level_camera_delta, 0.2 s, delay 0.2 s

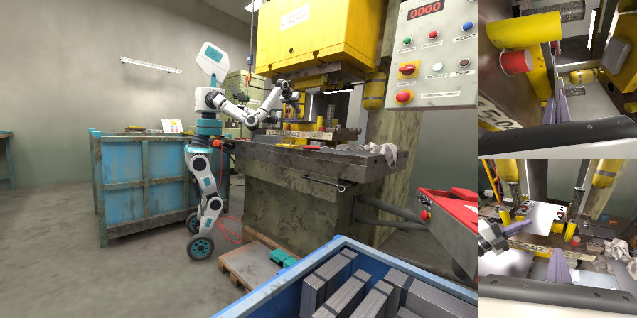R 419 -135 1445, 63 54 55, 66 -1 -75, 0. L 468 -78 1672, 99 0 12, 0 -100 0, 2. Base. Camera 890, 1 16 99, 100 -4 0

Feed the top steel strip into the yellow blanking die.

R500500500 L500500500500500500498
